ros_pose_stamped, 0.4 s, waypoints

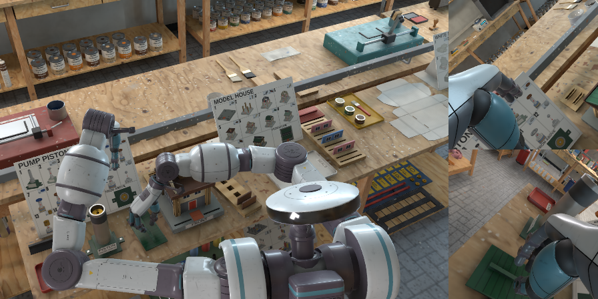R 520 452 57, 2 -3 -100, -40 91 -3, 17, tips 21 39 153, 34 77 155, 9 77 154. L 661 541 304, 0 0 -100, -100 0 0, 119, tips 22 14 152, 30 -130 154, 6 -130 154. Camera -663 388 1449, 74 -14 -66, -16 -99 3
right_pose: {position: {x: 0.5201, y: 0.4522, z: 0.0575}, orientation: {x: -0.206, y: 0.978, z: -0.017, w: 0.005}}
right_gripper: {position: 0.0171}
right_thumb: {thumb_x: 0.0210, thumb_y: 0.0394, thumb_z: 0.1533}
right_index: {index_x: 0.0341, index_y: 0.0771, index_z: 0.1550}
right_middle: {middle_x: 0.0093, middle_y: 0.0768, middle_z: 0.1542}
left_pose: {position: {x: 0.6613, y: 0.5407, z: 0.3037}, orientation: {x: 0.707, y: -0.707, z: 0.000, w: 0.000}}
left_gripper: {position: 0.1190}
left_thumb: {thumb_x: 0.0215, thumb_y: 0.0137, thumb_z: 0.1519}
left_index: {index_x: 0.0299, index_y: -0.1297, index_z: 0.1536}
left_middle: {middle_x: 0.0058, middle_y: -0.1302, middle_z: 0.1545}

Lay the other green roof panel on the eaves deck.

right_pose: {position: {x: 0.5198, y: 0.4507, z: 0.0303}, orientation: {x: -0.205, y: 0.979, z: -0.017, w: 0.005}}
right_gripper: {position: 0.0172}
right_thumb: {thumb_x: 0.0210, thumb_y: 0.0387, thumb_z: 0.1533}
right_index: {index_x: 0.0341, index_y: 0.0765, index_z: 0.1550}
right_middle: {middle_x: 0.0094, middle_y: 0.0768, middle_z: 0.1541}
left_pose: {position: {x: 0.6611, y: 0.5405, z: 0.3037}, orientation: {x: 0.707, y: -0.707, z: 0.000, w: 0.000}}
